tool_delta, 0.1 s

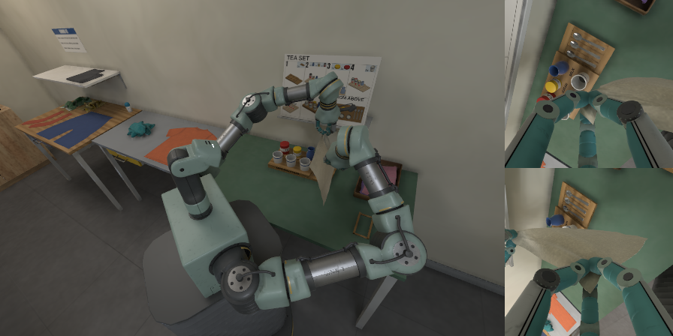R 232 561 627, 5 81 58, -56 51 -65, 0, tips 0 -6 148, 7 3 149, -8 6 149. L 251 560 824, 13 96 26, 44 18 -88, 0, tips 0 6 149, 5 -3 147, -8 -7 148. Base. Camera 892, -8 66 75, 99 13 0

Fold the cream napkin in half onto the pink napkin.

R500501499500500500509t500514492i481490488m520486487 L499501499500500500506t500484492i485509490m518513488 B536467466
